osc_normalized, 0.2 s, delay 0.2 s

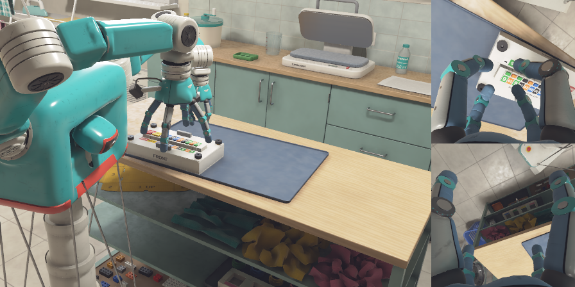R 391 -150 367, 0 0 -100, 0 100 0, 126, tips 0 -73 123, 72 0 123, 0 72 123, -72 0 123. L 295 356 200, 0 0 -100, -55 -84 0, 38, tips 0 26 123, 25 0 123, 0 -26 123, -25 0 123. Base. Camera 695 -1026 756, -22 89 -40, 97 25 4

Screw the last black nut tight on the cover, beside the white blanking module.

[0.000, 0.000, 0.000, 0.000, 0.000, 0.000, -1.00, 0.000, 0.000, 0.000, 0.000, 0.000, 0.000, 0.000, 0.000, 0.000, 0.000, 0.000, 0.000, 0.000, 0.000, 0.000, 0.000, 0.000, 0.000, 0.40, 0.000, 0.000, 0.000, 0.000, 0.000, 0.000, 0.000, 0.000, 0.000, 0.000, 0.000, 0.000, 0.000, 0.000, 0.000]
